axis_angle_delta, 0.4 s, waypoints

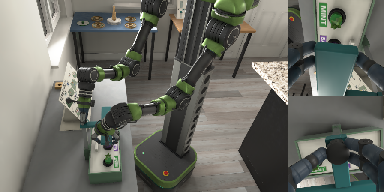R 698 -73 1101, 12 -11 -99, -64 -77 1, 23, tips 0 -20 144, 12 20 146, -12 21 146. L 675 81 1064, -13 -16 -98, 80 -60 0, 50, tips 0 33 145, 12 -33 146, -12 -34 146. Base. Camera 1056 655 1916, -56 -52 -64, -72 70 6

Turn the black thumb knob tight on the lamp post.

right position: 0.0 0.2 0.1; rotation: -0.01 -0.02 -1.00 27.2; gripper: 0.8; thumb: 0.0 1.2 -0.5; index: 0.0 -1.1 -0.4; middle: 0.0 -1.1 -0.4
left position: 0.0 0.0 0.0; rotation: -0.35 -0.72 0.60 0.2; gripper: 3.5; thumb: 0.0 -1.3 -0.3; index: 0.0 1.2 -0.3; middle: 0.0 1.2 -0.2
base: 0.0 0.0 0.0
